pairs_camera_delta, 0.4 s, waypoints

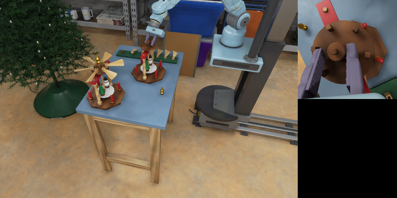R -11 -331 1183, -38 92 8, -84 -38 40, 32. Base. Camera 1580, -2 -71 -71

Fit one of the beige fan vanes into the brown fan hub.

position x=+11 y=-35 z=-14 grip=+14 | base forward=+0 left=+0 turn_left=+0.0
